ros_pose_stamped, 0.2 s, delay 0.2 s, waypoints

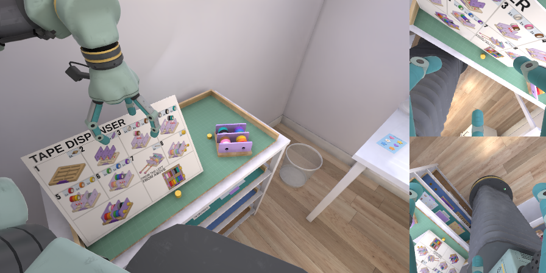R 332 -333 485, 0 0 -100, -99 11 0, 142, tips 0 -82 147, 71 41 147, -71 41 147. L 339 307 335, 0 -1 -100, 83 55 0, 101, tips 0 58 147, 51 -29 146, -51 -29 147. Base. Head 22 46. Camera 99 29 634, 65 26 -72, 37 -93 0
right_pose: {position: {x: 0.3324, y: -0.3329, z: 0.4851}, orientation: {x: 0.669, y: -0.743, z: -0.002, w: 0.001}}
right_gripper: {position: 0.1421}
right_thumb: {thumb_x: 0.0000, thumb_y: -0.0818, thumb_z: 0.1467}
right_index: {index_x: 0.0707, index_y: 0.0408, index_z: 0.1467}
right_middle: {middle_x: -0.0708, middle_y: 0.0408, middle_z: 0.1467}
left_pose: {position: {x: 0.3385, y: 0.3068, z: 0.3352}, orientation: {x: 0.472, y: 0.882, z: -0.003, w: 0.001}}
left_gripper: {position: 0.1005}
left_thumb: {thumb_x: 0.0000, thumb_y: 0.0579, thumb_z: 0.1465}
left_index: {index_x: 0.0505, index_y: -0.0292, index_z: 0.1461}
left_middle: {middle_x: -0.0506, middle_y: -0.0294, middle_z: 0.1466}
base: {forward: 0.0000, left: 0.0000, turn_left: 0.000}
head: {pan: 0.379, tilt: 0.795}

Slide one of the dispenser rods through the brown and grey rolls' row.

right_pose: {position: {x: 0.3328, y: -0.3319, z: 0.4858}, orientation: {x: 0.667, y: -0.745, z: -0.005, w: 0.003}}
right_index: {index_x: 0.0707, index_y: 0.0408, index_z: 0.1468}
right_middle: {middle_x: -0.0707, middle_y: 0.0408, middle_z: 0.1468}
left_pose: {position: {x: 0.4037, y: 0.3931, z: 0.3411}, orientation: {x: 0.441, y: 0.898, z: -0.003, w: 0.000}}
left_gripper: {position: 0.1015}
left_thumb: {thumb_x: 0.0000, thumb_y: 0.0571, thumb_z: 0.1465}
left_index: {index_x: 0.0512, index_y: -0.0288, index_z: 0.1462}
left_middle: {middle_x: -0.0510, middle_y: -0.0291, middle_z: 0.1463}
base: {forward: 0.0001, left: -0.0001, turn_left: 0.000}
